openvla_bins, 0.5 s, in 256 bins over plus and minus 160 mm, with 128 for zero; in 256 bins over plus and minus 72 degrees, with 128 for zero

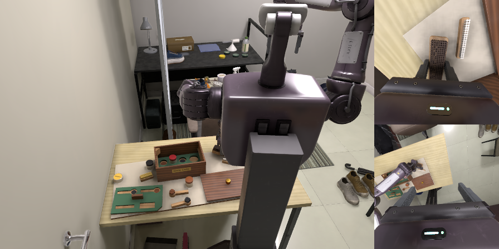R 421 -328 1123, 4 80 59, 99 3 -10, 110. L 216 155 1511, 3 80 60, -45 55 -71, 39. Base. Camera 1878, -3 -80 -60

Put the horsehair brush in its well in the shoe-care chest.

128 128 128 128 128 128 255 101 84 80 127 122 124 67 128 128 128
